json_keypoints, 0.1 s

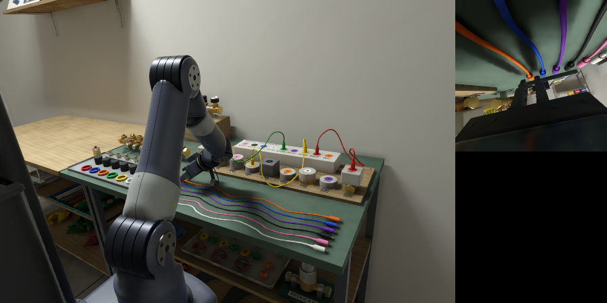R 485 269 885, 0 80 -60, -100 0 0, 18. Base. Camera -235 -432 1362, 77 53 -37, 54 -84 -8
{"arm": {"points": [484.3, 172.3, 956.7, 503.3, 268.5, 885.0, 465.7, 268.6, 885.0]}, "base": [0.0, 0.0, 0.000]}

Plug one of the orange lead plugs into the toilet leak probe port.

{"arm": {"points": [484.7, 176.6, 946.8, 503.9, 272.8, 875.2, 466.3, 272.9, 875.1]}}
